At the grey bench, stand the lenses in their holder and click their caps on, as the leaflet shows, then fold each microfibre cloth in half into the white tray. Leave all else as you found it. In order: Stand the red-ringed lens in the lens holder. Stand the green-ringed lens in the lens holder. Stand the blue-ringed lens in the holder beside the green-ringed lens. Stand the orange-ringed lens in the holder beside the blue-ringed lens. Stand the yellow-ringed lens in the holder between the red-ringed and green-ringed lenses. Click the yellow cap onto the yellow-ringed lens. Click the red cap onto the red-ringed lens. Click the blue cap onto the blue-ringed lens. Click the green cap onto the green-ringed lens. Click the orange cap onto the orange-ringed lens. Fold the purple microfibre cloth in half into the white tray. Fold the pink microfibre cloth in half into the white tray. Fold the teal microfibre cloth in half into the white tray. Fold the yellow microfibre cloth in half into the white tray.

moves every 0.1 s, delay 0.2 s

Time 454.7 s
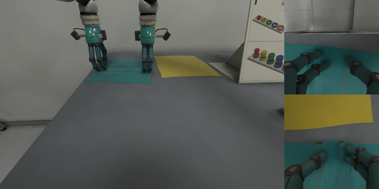C540 R505548352500600498498498400030t500485644i512534646m488532646e551480295 L455549354500600498503502600039t500535646i512470647m488489647e416482292 E500540

Rt500504499i500493500m500495500 Lm500505500
Ri500494499m500495499 Lm500505500
Rt500503499i500495500m500494499 Lm500505500
Rt500503499 Li500502499m500501499
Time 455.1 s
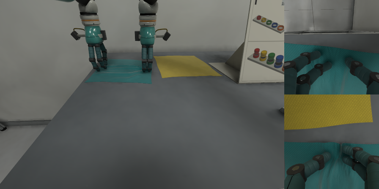C540 R505548352500600498498498400020t500491643i512527646m488528646e551480295 L455549354500600498503502600036t500535646i512470647m488495647e416482292 E500540

Ri500497500m500495500 Lt500494499i500505499m500503498
Rt500503500 Lt500491498i500507498m500505497
Ri500496500 Lt500490498i500507499
Rm500496500 Lm500504498
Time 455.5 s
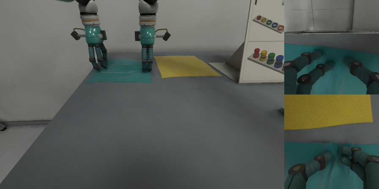C540 R505548352500600498498498400015t500493642i512525646m488524646e551480295 L455550354500600499503501600030t500533645i512474646m488498645e416482292 E500540

Rt500503499i500496499 Lt500494499i500504499m500504499
Rm500495499 Lt500495500i500504500
Rt500503499i500497499 Lt500496500m500503500
Ri500498500m500495499 Lt500496500i500503500m500503500
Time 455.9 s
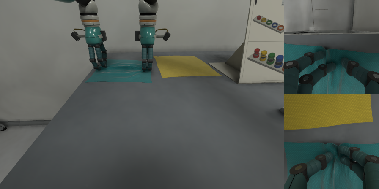C540 R505548352500600498498498400011t500495643i512522645m488524646e551480295 L455550354500600498503502600018t500526644i512479645m488503644e416482292 E500540

Lt500495499i500503499
Rt500502500 Lt500495499i500503499
Ri500499500m500496500 Lt500495499i500503500
Rt500502500
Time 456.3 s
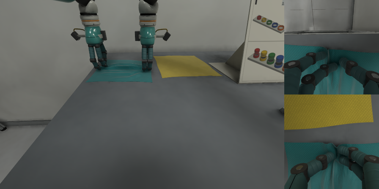C540 R505548352500600498498498400007t500496642i512520645m488522645e551480295 L455550354500600498503502600011t500522644i512482645m488506644e416482292 E500540

Ri500498500 Li500502500
Rt500502499m500495499 Lt500497500i500502500
Ri500498500
Rt500502499 Li500502500
Rt500502500 Lt500497499i500502500
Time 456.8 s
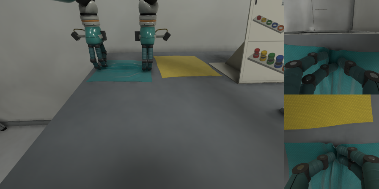C540 R505548352500600498498498400004t500498642i512518645m488520646e551480295 L455550354500600498503502600008t500520644i512485645m488506644e416482292 E500540

hold
Ri500499500m500497500 Lt500497499
Rt500502500m500496500
Ri500498500
Lt500498500
Rt500502499i500498500m500496499 Li500501500
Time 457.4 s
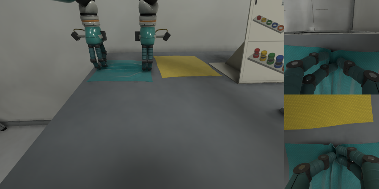C540 R505548352500600498498498400001t500500642i512517645m488519645e551480295 L455550354500600498503502600005t500518643i512487645m488506644e416482292 E500540

Ri500498500m500495499
Rt500503499
hold
Lt500497500
Ri500497499
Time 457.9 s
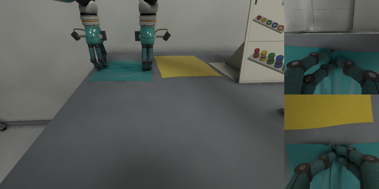C540 R505548352500600498498498400000t500500643i512517645m488517645e551480295 L455550354500600498503502600005t500518644i512487645m488506644e416482292 E500540

Lt500497499i500501500
Li500502500
Rt500505498i500495499m500494499 Lt500495498i500504499m500503499
Rt500509495i500492497m500491497 L500501500t500491497i500506498m500505497
Li500506498
R501501501t500510495m500491498 Lm500505497
Ri500492498m500492498 Lt500495498i500503499
Li500503499
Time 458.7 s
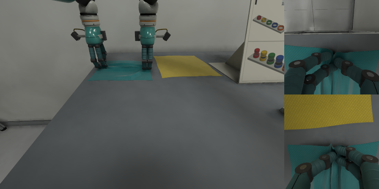C540 R505548352500600498498498400000t500501643i512516645m488515645e551480295 L455550354500600498503502600000t500512642i512492644m488507643e416482292 E500540

R500501500 L500500500
Ri500493498m500492498
Rt500510495 L499500501t500496499
hold
Rm500491497
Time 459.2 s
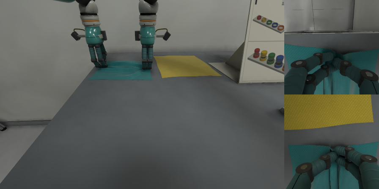C540 R505548352500600498497498400000t500502643i512514645m488514645e551480295 L455550354500600498503502600000t500511642i512495643m488507643e416482292 E500540

hold
Ri500492497 Lt500496498
R500501500
R500498500500501500500 L500498499
R500495499 L500494499500501500500
R501493499500502500500t500510494 L500492499500502500500
R501493499 L500492499500502500500i500501500
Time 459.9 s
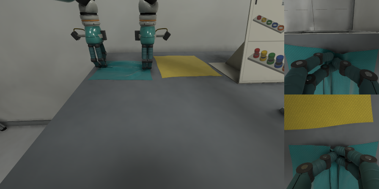C540 R505547352500600498497498400000t500502643i512513645m488514645e552480295 L455549353500600498503502600000t500509641i512495643m488507643e415481292 E500540

R500493499500502500500 L500493499
R499493499i500493498 L499493499500501500500
R500493499500501500500 L499492499500502500500
R501493499500502500500 L500492499500502500500
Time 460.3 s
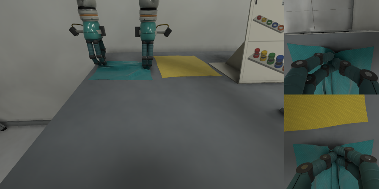C540 R505545351500600498494498400000t500502643i512513645m488514645e553479296 L455546353500600498505502600000t500509641i512496643m488507643e415480292 E500540

R501493499500502500500 L501493499500502500500
R500493499t500511494 L500493499
R499493499500502500500 L499493499500501500500
R500493499 L499493499500502500500
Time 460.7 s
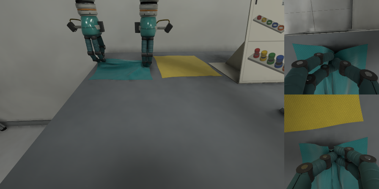C540 R505541351500600498492498400000t500502643i512513645m488514645e554477296 L455542353500600498508502600000t500509641i512496643m488507643e414478292 E500540

R500496499 L500496499
Rm500490497
L500500500
hold
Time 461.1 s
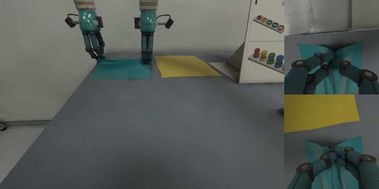C540 R505539351500600498490498400000t500502643i512513645m488515646e555476296 L455540352500600499510501599000t500509641i512496643m488507643e413477292 E500540

hold
Ri500492497
L500501501500499500500t500502500i500495501m500496500
Lt500513503i500483503m500482503
L500500501500499500500t500521504i500475503m500470503
Lt500520504i500478503m500467503
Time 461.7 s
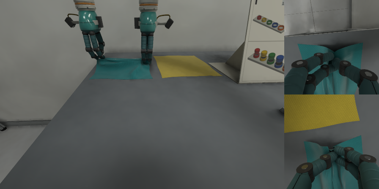C540 R505539350500600498490498400000t500502644i512513645m488514646e555476296 L455540353500600498510502600000t500510641i512495643m488506643e413477292 E500540

L501500500500499500500
Lm500487500
L500500501501499500500t500502500
hold
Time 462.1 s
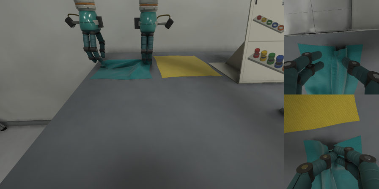C540 R505539350500600498490498400000t500502644i512513645m488514646e555476296 L455540353500600498508502600040t500530645i512471647m488474647e413477292 E500540

L500501501
L500501501500499500500
hold
hold
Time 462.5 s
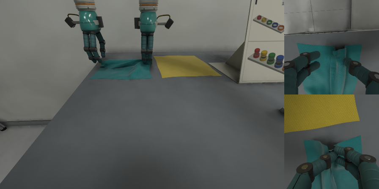C540 R505539350500600498490498400000t500502644i512513645m488514646e555476296 L455540353500600499507501600046t500532645i512470647m488469646e413477292 E500540

L500500500500499500500
hold
L500500501
L500500501501499500500
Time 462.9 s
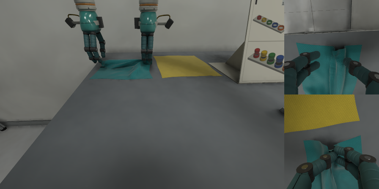C540 R505539350500600498490498400000t500502644i512513645m488514646e555476296 L455540353500600499506501600046t500532645i512470647m488469646e413477292 E500540

hold
L500502500
L500504501
L500505501
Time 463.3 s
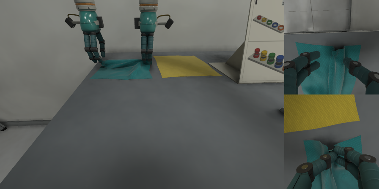C540 R505539350500600498490498400000t500502644i512513645m488514646e555476296 L455540354500600500505500600046t500532645i512470647m488469646e413477292 E500540

L500506500
L500506500
L500506500
L501506500
